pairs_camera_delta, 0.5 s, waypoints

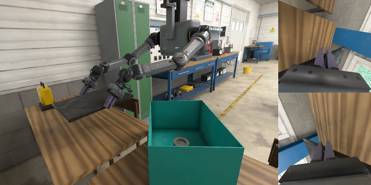R -418 9 1039, -48 85 -22, 55 48 68, 12. L -178 77 795, -45 86 -24, -56 -48 -68, 13. Base. Camera 1247, -6 -95 -31

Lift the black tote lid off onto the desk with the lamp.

R: position x=+9 y=+51 z=+10 rotation rx=-0.6 ry=-0.3 rz=-0.4 grip=-1 | L: position x=-6 y=+45 z=+26 rotation rx=+0.4 ry=+0.3 rz=+1.2 grip=-1 | base forward=+0 left=+0 turn_left=+0.0
